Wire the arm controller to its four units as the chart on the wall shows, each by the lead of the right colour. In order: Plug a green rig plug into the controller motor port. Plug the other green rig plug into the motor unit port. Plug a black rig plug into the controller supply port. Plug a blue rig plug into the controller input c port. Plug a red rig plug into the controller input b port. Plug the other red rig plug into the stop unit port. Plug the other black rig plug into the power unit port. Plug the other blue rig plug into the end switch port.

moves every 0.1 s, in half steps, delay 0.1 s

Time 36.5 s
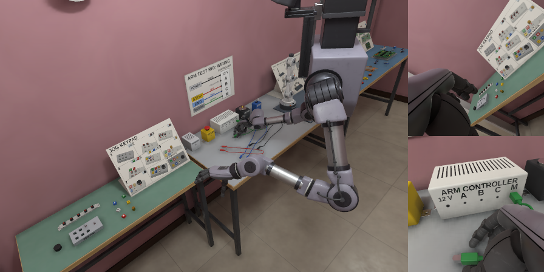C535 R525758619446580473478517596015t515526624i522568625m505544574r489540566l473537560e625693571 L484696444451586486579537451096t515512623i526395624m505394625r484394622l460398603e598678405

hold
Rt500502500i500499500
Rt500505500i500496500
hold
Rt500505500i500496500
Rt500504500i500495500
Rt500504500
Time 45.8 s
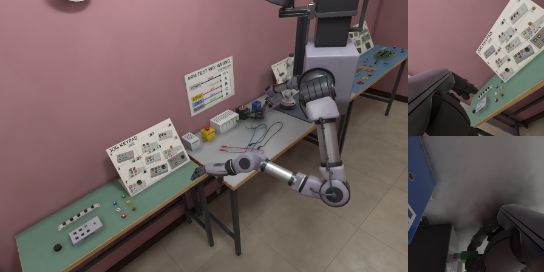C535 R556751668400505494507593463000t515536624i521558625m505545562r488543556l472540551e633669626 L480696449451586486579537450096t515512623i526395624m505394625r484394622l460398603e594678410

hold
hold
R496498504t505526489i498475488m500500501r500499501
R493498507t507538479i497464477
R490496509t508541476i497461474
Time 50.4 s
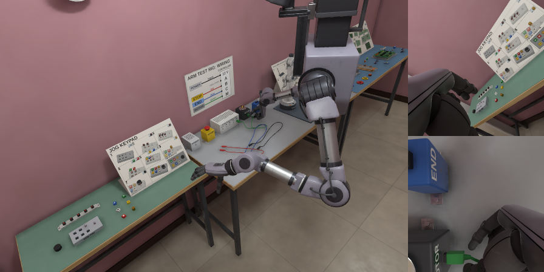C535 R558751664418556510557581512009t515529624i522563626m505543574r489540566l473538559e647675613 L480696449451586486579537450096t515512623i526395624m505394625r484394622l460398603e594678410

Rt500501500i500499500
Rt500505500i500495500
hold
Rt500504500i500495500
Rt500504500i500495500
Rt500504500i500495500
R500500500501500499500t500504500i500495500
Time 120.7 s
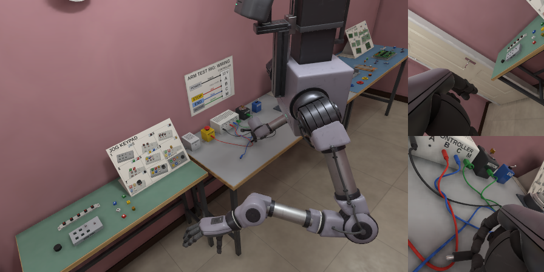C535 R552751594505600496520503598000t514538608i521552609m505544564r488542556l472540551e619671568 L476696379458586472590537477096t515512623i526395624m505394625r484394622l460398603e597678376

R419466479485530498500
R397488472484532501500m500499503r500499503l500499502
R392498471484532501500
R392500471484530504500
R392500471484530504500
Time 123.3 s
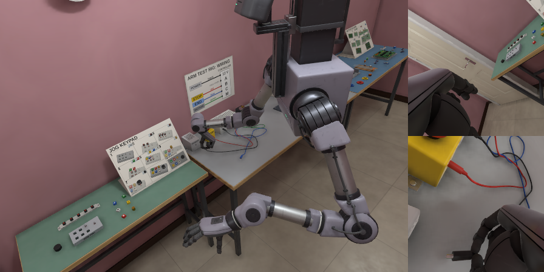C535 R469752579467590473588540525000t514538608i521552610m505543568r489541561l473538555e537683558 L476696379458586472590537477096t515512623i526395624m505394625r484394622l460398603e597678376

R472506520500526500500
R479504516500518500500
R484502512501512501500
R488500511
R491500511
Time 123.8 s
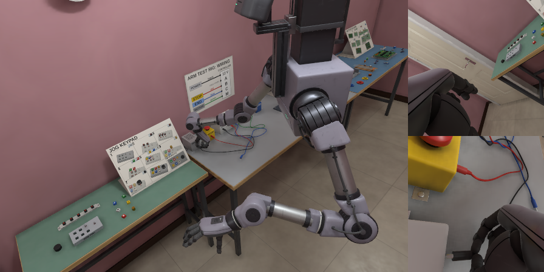C535 R463753583462590480591540508000t514538608i521552610m505543568r489541561l473538555e530679559 L476696379458586472590537477096t515512623i526395624m505394625r484394622l460398603e597678376

R491500511
R491500511500500500500
R493498507
hold
hold
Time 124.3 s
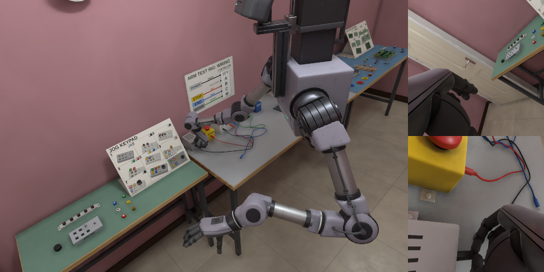C535 R461753585462590480591540508000t514538608i521552610m505543568r489541561l473538555e527676559 L476696379458586472590536477096t515512623i526395624m505394625r484394622l460398603e597678376

hold
R493496507m500500501l500500501
R488496511m500500502r500500501
R488494514
R487492515t503505498l500500501
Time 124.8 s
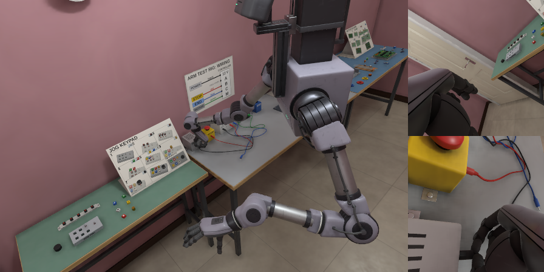C535 R460753586462590480591540508000t513539608i521553610m505543570r489541562l473538556e525675559 L476696378458586472590536477096t515512623i526395624m505394625r484394622l460398603e597678376

R488492516i499493496r500500501
R487492515t504506498
R485492516
R485492516t504506497i499491495r500500499l500500499
R485490519t504506496i499490494m500500499
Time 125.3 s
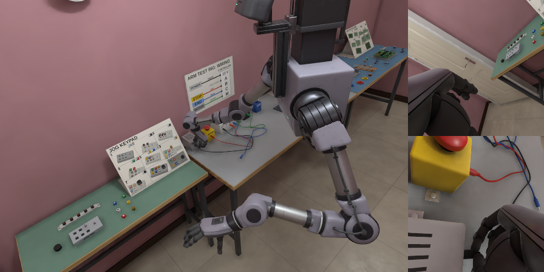C535 R459753587462590480591540507000t512540608i521554611m505543570r489541562l473538556e523674559 L476696378458586472590536477096t515512623i526395624m505394625r484394622l460398603e597678376

hold
R488492514t505507496i499488493
Rt505508495i499488492
hold
Rt505509494i499487491m500500499r500500499l500500499
R490492512
R495494507501500501500t505511494i499485491
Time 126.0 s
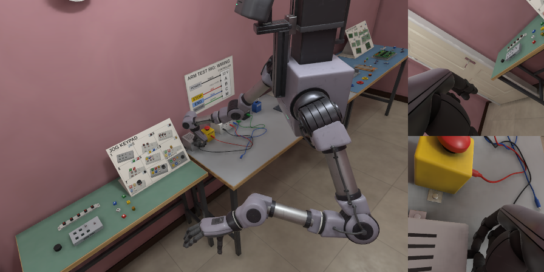C535 R459753587462590480591540507000t512541608i521554611m505543569r489541561l473538555e522673559 L476696378458586472590536477096t515512623i526395624m505394625r484394622l460398603e597678376

R501498501500500500500t504508495i499488493
R503500500t502503499i500496498
Rt500500499i500501500
R500498500t500499500i500502500
Ri500502500
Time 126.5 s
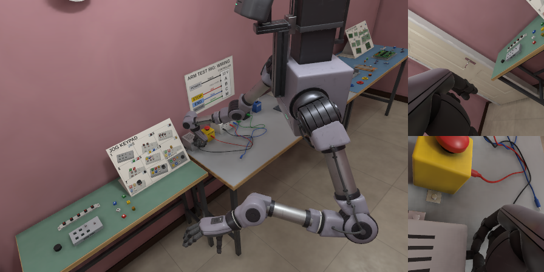C535 R459753587462590480591540507000t512539608i521554611m505543568r489541561l473538555e523674559 L476696379458586472590536477096t515512623i526395624m505394625r484394622l460398603e597678376

Rt500499500i500502500
Rt500496500i500504500
Rt501493500i500506500m500500502r500500502l500500502
Rt502494500i500504499m500500504r500500504l500500503
Rt503497500m500500505l500499504
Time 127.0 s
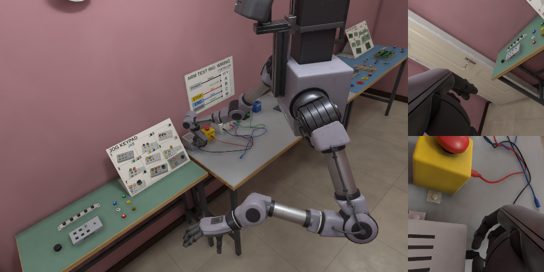C535 R459753587462590480591540507003t513534608i522561610m505543570r489541562l473538556e523674559 L476696379458586472590537477096t515512623i526395624m505394625r484394622l460398603e597678376

Rr500500503
Rm500500502
R500498500t501500500r500499502l500500501
R508484500
R516470499500498500500t500499500r500500501
R523466495500490500500t500499500
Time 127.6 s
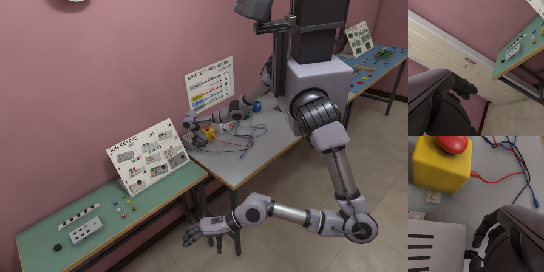C535 R460750587462590480591540508004t515533608i522561610m505543574r489540566l473537559e527676561 L476696379458586472590537477096t515512623i526395624m505394625r484394622l460398603e597678376

R525468486501482501500t500498500i500501500
R525476477501472501500t500499500
R525484471503464500500t500498500i500502500
R526484469503460500500i500501500
R526484469501460501500i500501500
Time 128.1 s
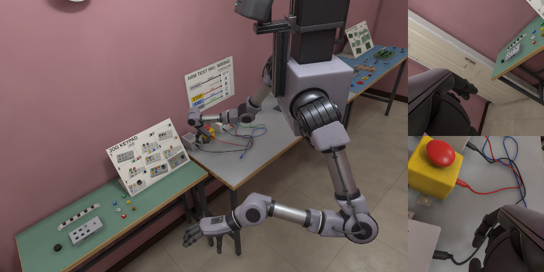C535 R467743582467591474587540530007t515531608i522562610m505543574r489540566l473537559e539683560 L476696379458586472590536477096t515512623i526395624m505394625r484394622l460398603e597678376

R522486474501464501500i500501500
R518490478501472501500t500499500
R512492484501480501500
R509496489501486501500
R504498496500492500500
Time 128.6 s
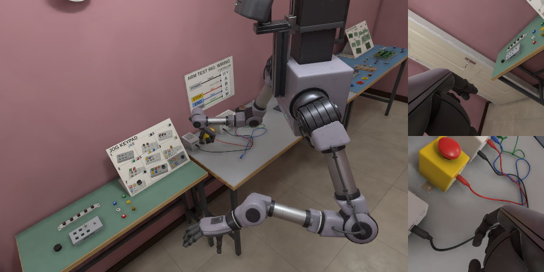C535 R473740576473591467575541552009t515530608i522563610m505543574r489540566l473537559e546686557 L476696379458586472590536477096t515512623i526395624m505394625r484394622l460398603e597678376

R501500499
hold
hold
R508500500501494499500t500501500i500499499
R518502499504486499500i500499500
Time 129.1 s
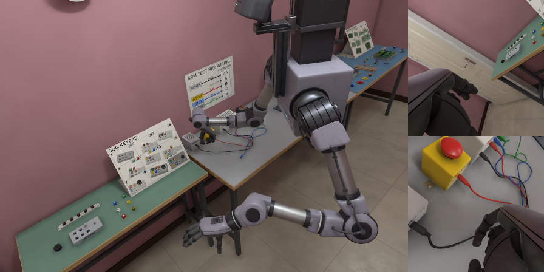C535 R473740575475591466573541554009t515529608i522563610m505543574r489540566l473537559e546687557 L476696379458586472590537477096t515512623i526395624m505394625r484394622l460398603e597678376

R527504497506478497500
R537504496507470496500
R544504495509464495500
R553506495510458496500
R557508494513454496500
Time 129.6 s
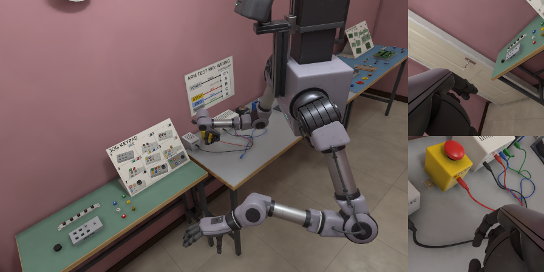C535 R483741575487594467557534574008t515530608i522562610m505543574r489540566l473537559e557690554 L476696379458586472590537477096t515512623i526395624m505394625r484394622l460398603e597678376

R560508494513452496500
R561508493514450498500
R561508493513452499500
R563508492514450501500
R564508493513450502500
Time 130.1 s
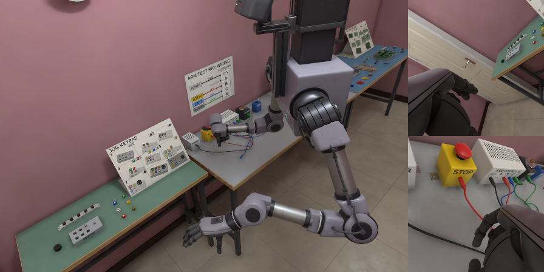C535 R498743574500597475523524594007t515530608i522562610m505543574r489540566l473537559e573693549 L476696379458586472590536477096t515512623i526395624m505394625r484394622l460398603e597678376

R561508493514452503500
R560508494513452505500
R561510493511450506500
R561514493511450506500
R560520491511454509500
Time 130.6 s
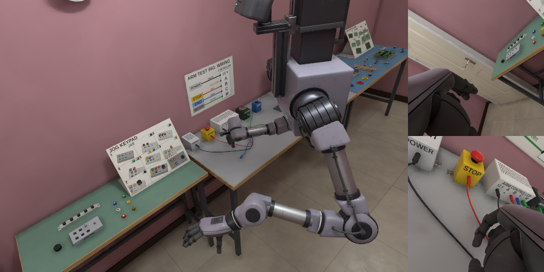C535 R516745572506599491472511595007t515530608i522562610m505543574r489540566l473537559e605687544 L476696379458586472590536477096t515512623i526395624m505394625r484394622l460398603e597678376

R553524493508458509500
R547524495507464507500
R538522498505470509500
R526516498503478506500
R518512499501486504500
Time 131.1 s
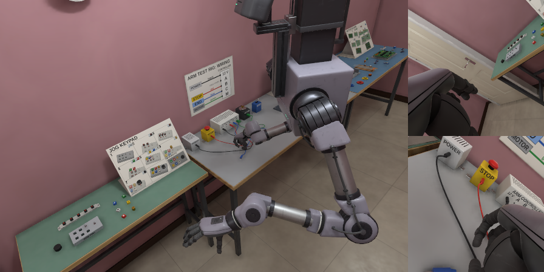C535 R528750571502600499442501582007t515530608i522562610m505543574r489540566l473537559e620679544 L476696379458586472590536477096t515512623i526395624m505394625r484394622l460398603e597678376

R510506499
R504502499500498500500
hold
hold
R493516490500498500500
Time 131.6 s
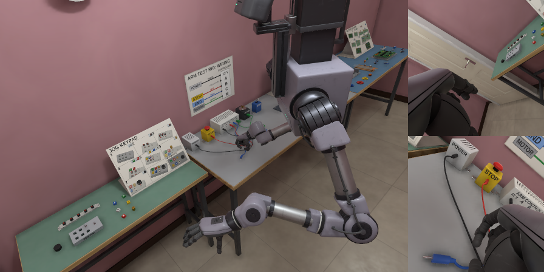C535 R530752571500600500437500578007t515530608i522562610m505543574r489540566l473537559e623676546 L476696379458586472590537477096t515512623i526395624m505394625r484394622l460398603e597678376

R488530481500494500500
R488534481
R492530488499496501500
R496526496
R500522500
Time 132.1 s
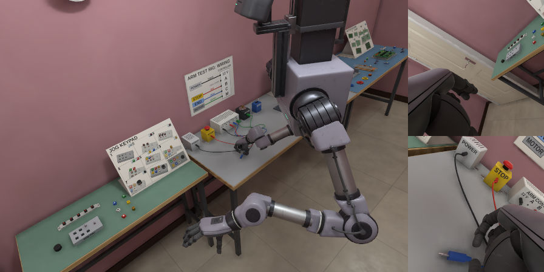C535 R528759567500600500434500575007t515530608i522562610m505543574r489540566l473537559e619680541 L476696379458586472590537477096t515512623i526395624m505394625r484394622l460398603e597678376

R500512500
R500506500t500501500i500498500
Rt500504500i499495500
R500502500
Rt500504500i499495500
